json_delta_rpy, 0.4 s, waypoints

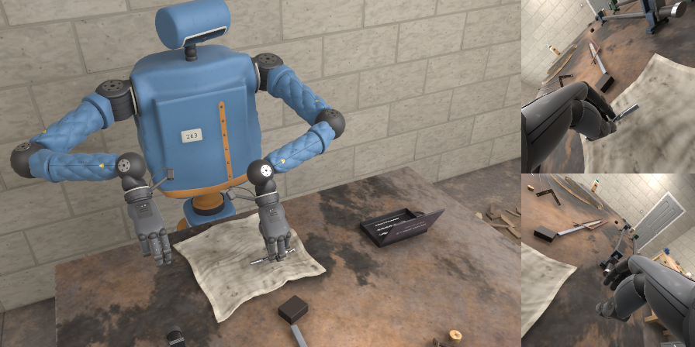R 567 -249 152, 10 0 -99, 99 0 10, 36, tips 17 21 124, 26 73 124, 6 73 125, -13 40 67. L 581 31 54, 0 0 -100, -100 1 0, 5, tips 16 -35 124, 24 -56 126, 6 -57 124, -13 -41 60. Camera 1427 -300 873, -80 29 -53, 37 93 -5

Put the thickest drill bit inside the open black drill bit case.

{"right": {"position": {"x": 0.0, "y": 0.0, "z": -0.1}, "rotation": {"roll": -0.1, "pitch": 0.0, "yaw": 0.0}, "thumb": {"thumb_x": 0.1, "thumb_y": 0.0, "thumb_z": 0.0}, "index": {"index_x": -0.3, "index_y": 0.2, "index_z": 0.0}, "middle": {"middle_x": 0.0, "middle_y": 0.2, "middle_z": 0.1}, "ring": {"ring_x": 0.0, "ring_y": 0.0, "ring_z": -0.7}}, "left": {"position": {"x": 1.0, "y": 13.4, "z": 5.0}, "rotation": {"roll": -0.2, "pitch": -0.7, "yaw": 0.0}, "grip": 0.00, "thumb": {"thumb_x": 1.6, "thumb_y": -11.7, "thumb_z": -3.5}, "index": {"index_x": -0.9, "index_y": 6.3, "index_z": -2.8}, "middle": {"middle_x": 0.0, "middle_y": 4.0, "middle_z": -2.4}, "ring": {"ring_x": 0.0, "ring_y": -1.0, "ring_z": -2.8}}}
